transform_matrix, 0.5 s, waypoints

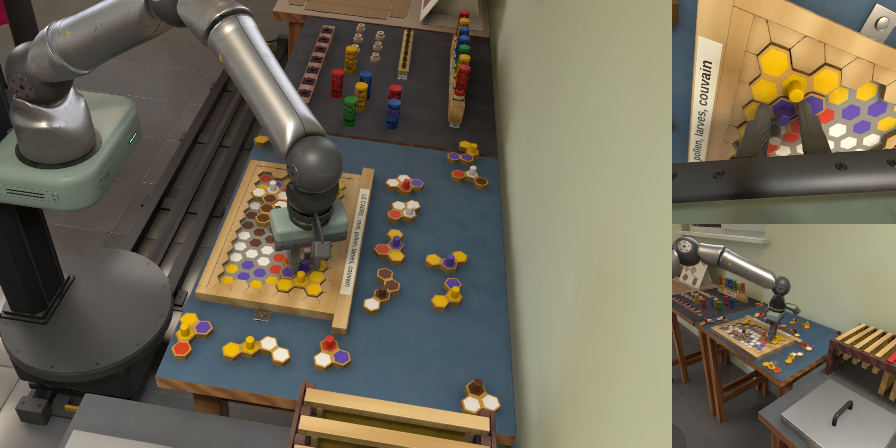R 591 -268 32, -6 12 -99, -91 -43 0, 26. Base. Camera 700 -995 779, -7 74 -67, 99 14 6
matrix: 0.421 -0.905 -0.057 0.591 -0.897 -0.425 0.124 -0.268 -0.137 -0.001 -0.991 0.032; gripper: 0.026
base: 0.000 0.000 0.000

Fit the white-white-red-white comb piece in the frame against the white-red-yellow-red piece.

matrix: 0.468 -0.883 -0.042 0.614 -0.877 -0.470 0.102 -0.242 -0.110 -0.011 -0.994 0.070
